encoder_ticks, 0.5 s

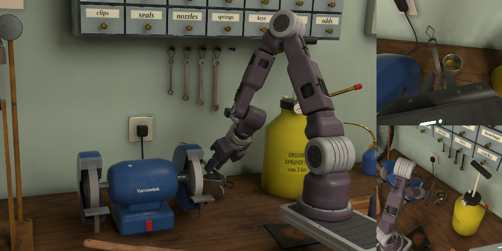R joints 8 30 33 139 41 -37 138, 514 52 126, 67 5 -74, 19 -98 11, 28. Camera -569 754 555, 85 -48 -23, -49 -87 3
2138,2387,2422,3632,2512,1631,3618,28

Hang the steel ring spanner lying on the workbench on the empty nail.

2075,2306,2426,3616,2602,1436,3634,0
